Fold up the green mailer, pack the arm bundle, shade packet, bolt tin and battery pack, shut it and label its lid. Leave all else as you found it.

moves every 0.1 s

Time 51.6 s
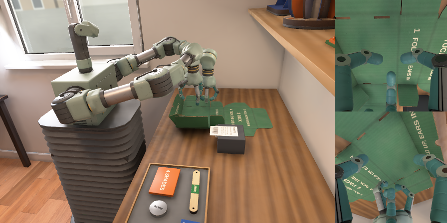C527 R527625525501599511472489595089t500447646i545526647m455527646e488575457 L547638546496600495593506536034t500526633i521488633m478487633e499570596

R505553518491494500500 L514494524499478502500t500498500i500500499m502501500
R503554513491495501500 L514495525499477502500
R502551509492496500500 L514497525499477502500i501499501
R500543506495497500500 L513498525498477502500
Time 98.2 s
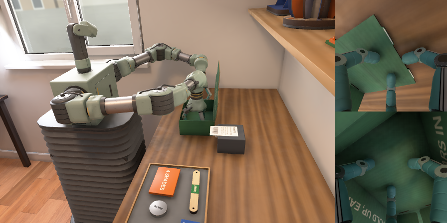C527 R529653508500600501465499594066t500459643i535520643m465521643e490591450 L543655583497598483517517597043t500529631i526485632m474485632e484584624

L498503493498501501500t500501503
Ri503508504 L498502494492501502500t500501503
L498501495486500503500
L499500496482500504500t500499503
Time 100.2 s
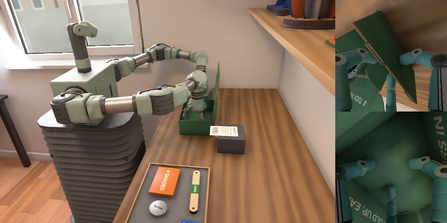C527 R529653508500600501465499594065t500461643i535521643m465521643e490591450 L540644567491588453515548587041t500526632i526485632m474485632e483585625

Rm493500502 L497526491t500505502
L497510489
L498494487499500500500t500501500
Rt500501500 L498479486494500501500t500500499
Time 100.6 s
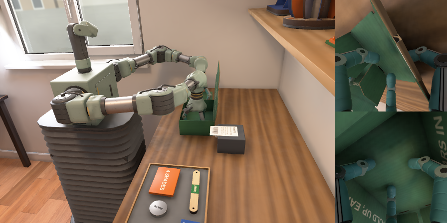C527 R529653508500600501465499594065t500460643i535521643m465521643e490591450 L540650564491589455515546587045t500532635i526485632m474485632e484588624

Rt500501500i504509503 L498472486489500502500
Rt500501500m492500502 L497470484t500497498
Rt500501500 L496471479t500495498
Rt500501500 L494474471503501500500t500495498
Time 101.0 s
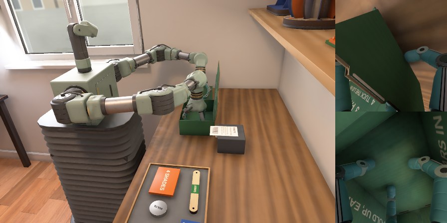C527 R529653508500600501465499594065t500460643i535520643m465520643e490591449 L539640559490584447514554583045t500533633i526485632m474485632e483586624

L493478466509501499500t500495499
L493483463514500497500e516476476
L493486465514500497500e516473473
L496476479504500499500e507481486
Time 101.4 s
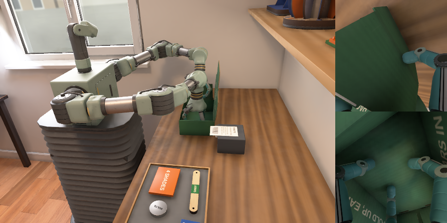C527 R529653508500600501465499594065t500460642i535520643m465520643e490591450 L537634547492591459516542590043t500530633i526485632m474485632e488578617

L499464496491500502500
Rt500500501 L501456505481500503500t500497499
Ri505509503m492500502 L501460504479500504500
L499476492483500504500
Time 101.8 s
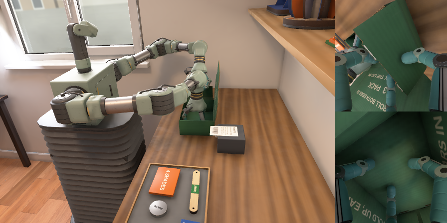C527 R529653508500600501465499594065t500460643i535520643m465520643e490591450 L536621546490583445515556582042t500528632i526485632m474485632e486577620

L497494481488500503500t500500499
L495511474t500501500
L495517474497501500500
L496500488497503496500t500502501
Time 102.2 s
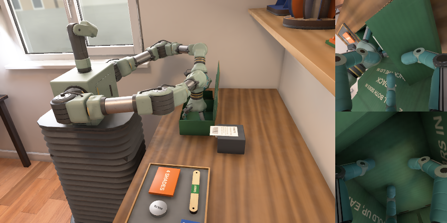C527 R529653508500600501465499594065t500460643i535520643m465520643e490591450 L535621538488576437514564575042t500528631i526485632m474485632e487580619

Rm491501502 L498478503496507492500
L499463515498511489500t500502501
L499464520501515488500
L499472528503518488500t500501501
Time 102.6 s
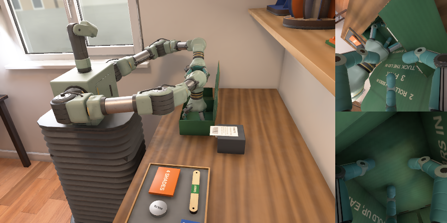C527 R529653508500600501465500594065t500460643i535520643m465520643e490591450 L534612541489576436530563571043t500530632i526485632m474485632e485577620

L499479537504519488500
L499487545504519488500
L498493548504518488500
L498501549504518488500t500499499
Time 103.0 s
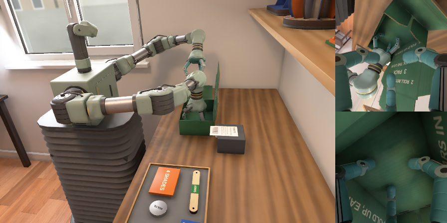C527 R529653508500600501465500594065t500460643i535521643m465521643e490591450 L533606557487581443555553564044t500531633i526485632m474485632e481574624

L498506548505519488500
L498513546505519488500
Ri506509503 L498519544505519488500
L498527539504519487500e486506514
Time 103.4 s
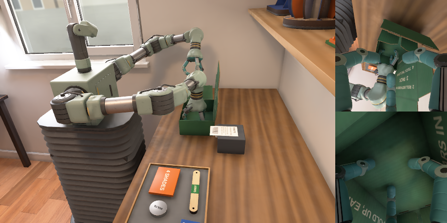C527 R529653508500600501465499594065t500460643i535521643m465521643e490591450 L532610574488586451576540551043t500530632i526485632m474485632e476574629

L498532534504519487500
Rm490501502 L499534526504518488500
L499532517504517489500
L500521509503512492500
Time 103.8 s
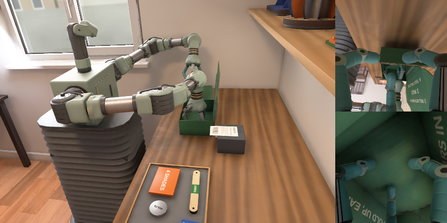C527 R529653508500600501465500594066t500460643i535521643m464521643e490591450 L532622585491590458591525534043t500530632i526485632m474485632e471578633

L500510503
hold
Rm494500502
Rm495500502
Rt500499500m497500502 L500502499
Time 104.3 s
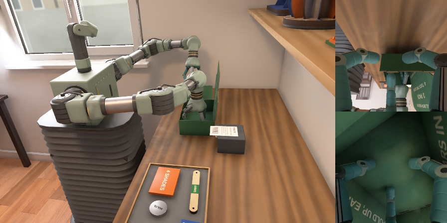C527 R529653508500600501465499594068t500460643i536521643m460521643e490591450 L532625586492591459593521529043t500530632i526485632m474485632e471579634

L498517497499499500500
Ri506510504m499500502 L496531493496499500500
Rm500500502 L495532486492499501500
Ri505510504m501500502 L495522478489499502500
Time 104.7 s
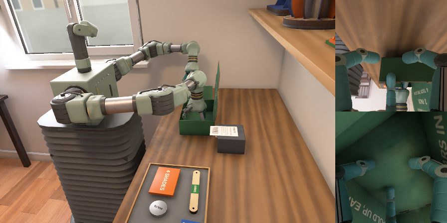C527 R529653508500600501465499594068t500460642i536520643m460521643e490591449 L531633584492589455593523529043t500530632i526485632m474485632e470583635

Rm501500502 L494509472486500503500
Rm502500502 L494501468484500503500
Rt500500501m503500502 L493497466484500503500
L493498464487500502500
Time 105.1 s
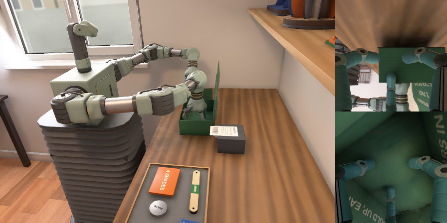C527 R529653508500600502465499594068t500460642i536520643m461521643e490591449 L529635573489579439592531524043t500530632i526485632m474485632e470587635

Rm504500501 L493502463489500502500
Ri504510503m505499501 L493506462492500502500
L493506465497500501500
Rt500499501m506499501 L494504469503500499500e511496491
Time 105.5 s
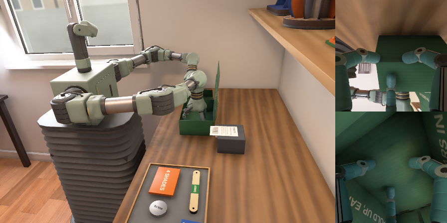C527 R529653508500600501466499594068t500460643i537520643m461521644e490591449 L526636559488572432591535520043t500530632i526485632m474485632e473590634

Ri503510503m506499501 L495501473509500498500m500499501
Rm507499500 L496500477513500497500
Rm508499500 L497502482516500497500
Ri502510503m508498500 L497505486518500497500m501500501
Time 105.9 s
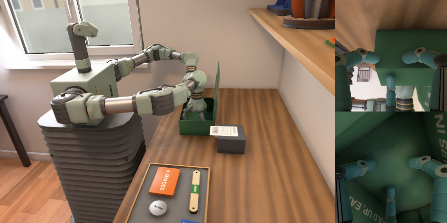C527 R529653508500600501466499594068t500460643i537521643m462521644e490591450 L525637551490580441592529525043t500530632i526485632m475485632e477586630

Rm508498500 L497508490520500496500
Rt500498500 L498510492522500496500m498499503
L499513495523500496500m497499503
Ri502510503 L500515497523500495500m497499503
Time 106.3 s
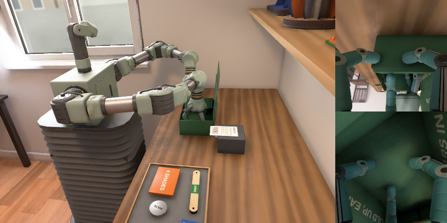C527 R529653508500600501465499594066t500460643i537520643m465520643e490591450 L524640549494593463593519531043t500530632i526485632m474485632e483580623

Ri501510503 L500518499521499491500t500500501
L500519500518499487500m500500502
Rm504499500 L500521501516498485500t500500501
Ri501510503 L500521500513499486500m502501500e509493486
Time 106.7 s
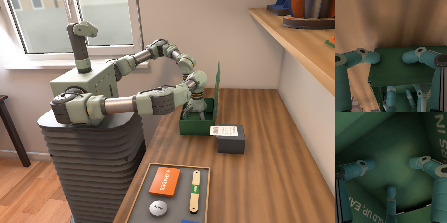C527 R529653508500600501465499594066t500460642i537520643m465520643e490591450 L525647549507599486594499535045t500530633i526485632m472484635e487576618

L500519500510499489500e509495486
L500516500508499493500m503501499e508499489
Ri500510503 L500510500m503501499
Rm503499500 Lm503501498
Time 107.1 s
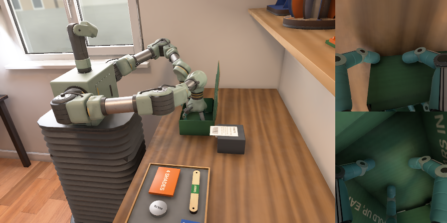C527 R529653508500600501465499594066t500460642i537521643m465520643e490591450 L525653549517598497593485535045t500530633i526485632m472484634e490575614

Lm503502498
Rt500498501
Ri500510503m503499501 Lm504502499
Lt500494500i496502500m501500500
L500501501500500500500t500493500m500499500
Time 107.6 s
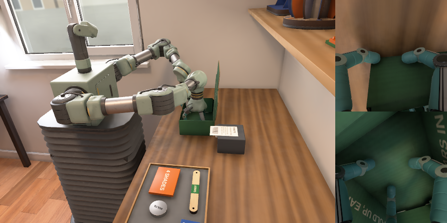C527 R529653508500600501465499594066t500460642i536521643m465520643e490591450 L525653549517598497593485535042t500527633i525486633m472484633e490576614

Ri499510503 L501502502i496502500
Lt500501499i496502500
Rt500499502m502499501 L500501502i496502500
L500501502i496502500
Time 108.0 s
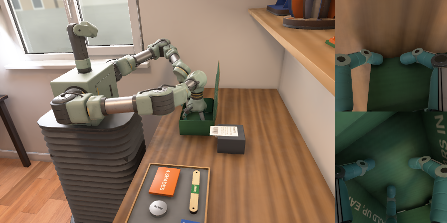C527 R529653508500600501465499594066t500460643i536521643m465521643e490591450 L525653550517598497592485535040t500526632i520488633m471483633e490576614

Li496503500
Rt500498501 L501501502i496503500
Li495503500
Ri499509503 L501500502i495502499
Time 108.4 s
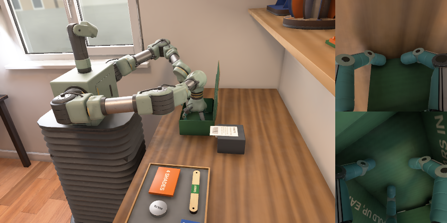C527 R529653508500600500465500594065t500460643i536521643m465521643e490591450 L525654550517598497592485535037t500527632i516491633m470483633e490576614

L501500502i495502499
Ri498509503 Li495502499
Rm501499501 Li495502500
Rt500498501 L500500501i495502500
Li495502499
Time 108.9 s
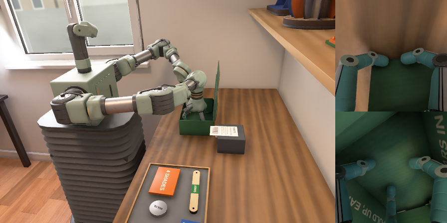C527 R529653508500600501465500594065t500460643i536521643m465520643e490591450 L525653551517598497592485535035t500527632i513494634m469483633e490576615

Li494503499
Li494503499m503501500
Rt500497500m501499500 Li494502499
Li493502498
Lt500496499i493502495m508504498
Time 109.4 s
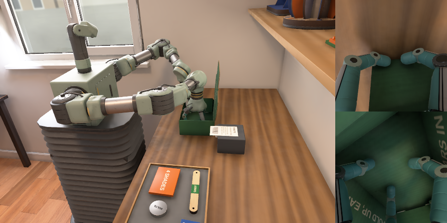C527 R529653508500600501465499594066t500459643i536521643m464520643e490591450 L525654551517598497592485535033t500527632i510496634m469483633e489576615

Rm501500501 Lt500489495i484507487m518509492
Rt500499501 Lt500483491i478511478m526514485
Lt500485491i477510477m527514483
Lt500489495i478507481m526513483
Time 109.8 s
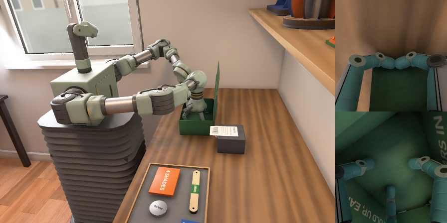C527 R529653508500600501465499594066t500459643i535521643m464520643e490591450 L525655551517599497592485535016t500515627i505503628m476488632e490577615

Rt500500501m502500501 Lt500494498i482504488m520509487
Lt500497501i486502494m514506492
Lt500501502i491500498m508504495
Lt500505503i496496501m503501498
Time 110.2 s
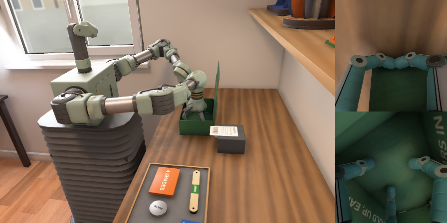C527 R529653508500600501465499594066t500459643i536521643m464520643e490591450 L525654551517599498592485535015t500515629i504504630m477487634e490576615

Rt500500501 Lt500505502i497495500m502501497
Li496496499
Lt500495498i488501492m511506493
Rt500501501 Lt500488493i480506483m520511486
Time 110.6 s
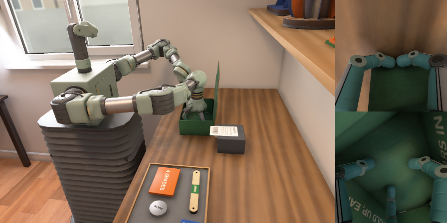C527 R529653508500600500465500594066t500459643i536521643m464521643e490591450 L525654551517598497592485535018t500518631i506503632m476487633e490576615

Lt500485490i477508477m524513482
Lt500490493i479506480m520511485
Rt500501500m502500501 Lt500491495i481505485m515508490
Lt500496498i485502491m509505495
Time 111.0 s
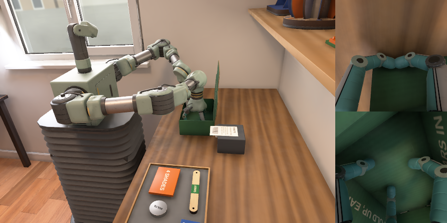C527 R529653508500600500465500594066t500459643i536521643m464521643e490591450 L525654551517599497592485535010t500514630i504504631m482491630e490576615

Lt500501500i490499496m504502498
Lt500504501i495496499m500499500
Li495496499
Lt500502501
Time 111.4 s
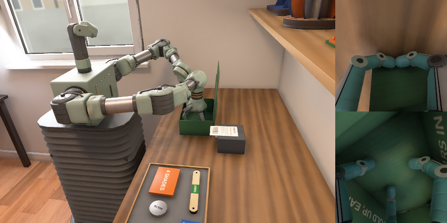C527 R529653508500600501465499594066t500459643i536521643m464521643e490591450 L525654551517598497592485535014t500517631i505503632m480488632e490576615

Ri499508502 Lt500497499i490499495m505503497
L500500499t500490495i482504486m514509491
Rm502499502 Lt500485490i476508477m522513484
Ri499508503 Lt500488492i477507479m519511486
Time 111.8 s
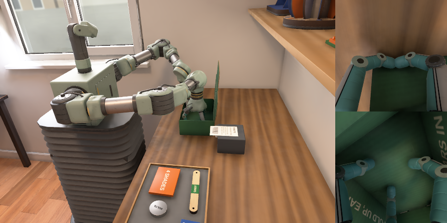C527 R529653508500600500465500594066t500459643i536521643m464521643e490591450 L525654551517599497592485535009t500514630i503503631m484491631e489576615

Lt500492495i482504486m513507491
Lt500496498i487501492m507503495
Rt500502500 Lt500501500i492498497m502500499
Lt500503501i495496499m499499500
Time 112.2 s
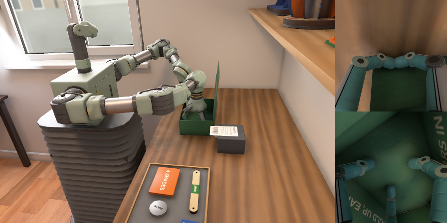C527 R529653508500600501465499594066t500459643i536521643m464520643e490591450 L525654551517598497592485535009t500514630i503503632m484491631e489576615

Lt500503501i495496499
hold
Lt500498499i491498495m505503497
Lt500491494i483503486m514508490
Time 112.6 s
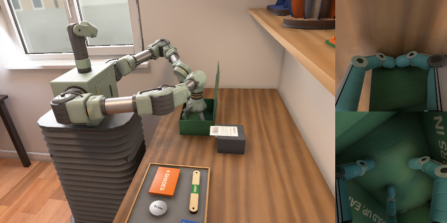C527 R529653508500600501465499594066t500459643i536521643m464521643e490591449 L525654551517598497592485535013t500517631i504503633m482489632e489576615

Rm502500501 Lt500485489i476507476m521512483
Rt500503500 Lt500488491i477506478m518511485
Lt500493495i482503486m512506491
Lt500497498i487500492m507503496
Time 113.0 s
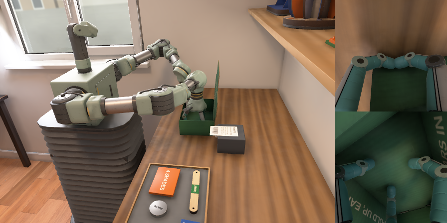C527 R529653508500600501465499594066t500459643i536521643m465521643e490591449 L525654551517599497592485535007t500514630i503503631m485492630e490576615

Lt500501500i492497497m501500499
R498515500t500504498i495501496m505497495 Lt500504501i496495499m498499500
R498507500t500505495i495498495 Lm498499500
R498498501t500506494i495497494m504497494 Li495495499
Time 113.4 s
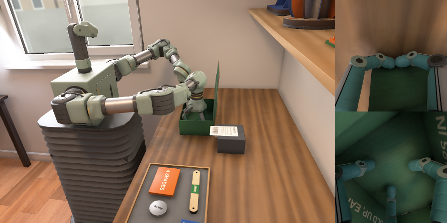C527 R529654508500600499466501594059t500461640i532521639m469518639e490591450 L526654551517598497592485535012t500517631i504502632m483489632e489576615

R498483503t500505495i495495494m503498494 Lt500497499i490499495m505504497
R499468504i496496494m503498494 Lt500489494i483505486m514509490
R500458506502498499500t500501498i496497496m504498496 Lt500484490i478509478m521513483
R502456509503497498500t500501498i496498498m504498498
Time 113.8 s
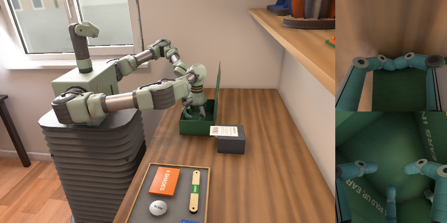C527 R530643510501600501464499593049t500466635i527516633m473516633e490585451 L526654551517598497593485535007t500513629i501502630m482491631e489576615

R504457513506494497500t500502497i496498499m504498499 Lt500492495i483505485m517508489
R506460517508491496500t500503498i495497500m505497500 Lt500497497i488502490m512505493
R508464522510488495500t500504499i496497500m504497500 Lt500501499i493499495m507502497
R510469526510488495500t500504500i496497500m504497500 Lt500505502i498495500m501499500
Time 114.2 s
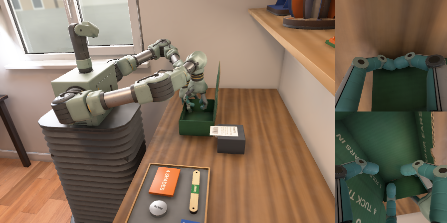C527 R533629517505599511454492588039t500469633i523513633m478513633e489578453 L526654551517599497592485535008t500515629i501502631m483491631e489576615

R511475532510488495500t500504500i496497500m504497500
R512482535510488495500i495498500m505498500
R512490538511488495500t500506500i495498500m505498500 Lt500494496i489503491m511506493
R513498538511488494500i495498500m505498500 Lt500487491i482508482m519511486
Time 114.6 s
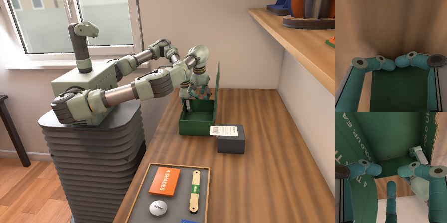C527 R537624531507597525440484579028t500474633i517510633m483510633e488577462 L525654551517598497593485535008t500515630i501501631m482490631e489576615

R511506536511488494500t500505500i496497500m504497500 Lt500484490i479510478m522513483
R509511532510488494500t500505500i496497500m504497500 Lt500490494i481507482m519510487
R507514526510488494500t500505500i496497500m504497500 Lt500494496i486503488m514507491
R505514520510489495500t500505500i495497500m505497500 Lt500499498i490500493m509504495
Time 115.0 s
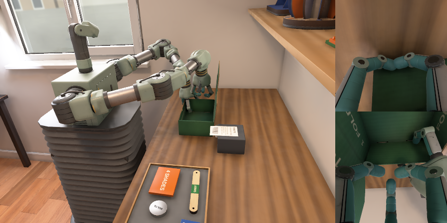C527 R541628543509592538428480566017t500480633i513507633m487507633e488583469 L526654551517599497592485535007t500513629i500503630m482491631e490576615

R502513514508491496500t500505500i495498500m505497500 Lt500503501i496497498m504501499
R500512510506494497500t500505500i495498500m505497500 Lt500505502i498495500m501499500
R500510508t500505500i495497500m505497500
R499509506t500505500i495497500m505497500 Lt500499499i493499496m506503497
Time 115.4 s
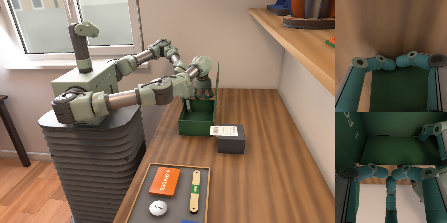C527 R542632548508589545423478559004t500486633i507504633m493504633e488589470 L526654551517599497593485535011t500518631i501500631m482489632e490576615

R499507503t500505500i496497500m504498500 Lt500490494i485505487m515509490
R498508500t500505499 Lt500484489i479509477m522513482
R498507498t500506500 Lt500487491i480508478m521512483
R498505497t500506499m503499498 Lt500492495i484505485m517509488
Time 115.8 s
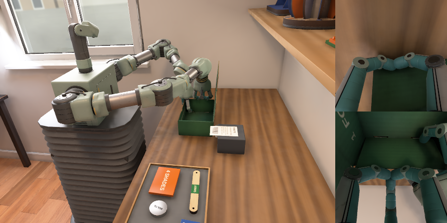C527 R542635548509589545423478559000t500492633i506504634m493503635e488591471 L525654551517599497592485535007t500513629i500503630m483491631e490576615

Rt500504497i494496495m508496494 Lt500496498i488502491m512506493
R498504499t500510492i485490487m517491486 Lt500501500i493499496m507503497
R498504499t500515486i478486477m523487476 Lt500505502i498495500m501499500
Rt500517486i477485476m524486475
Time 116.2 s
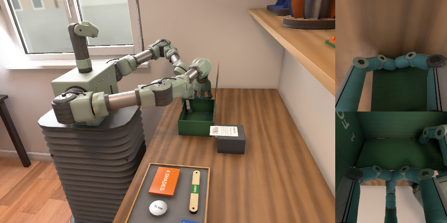C527 R542635548508589545423478559000t500493632i504504633m494502633e488591471 L526654551517598497592485535010t500516630i501502631m482490632e490576615

hold
Lt500496498i492500494m507504495
Lt500489493i484505486m515509489
Lt500484489i478509477m521512482
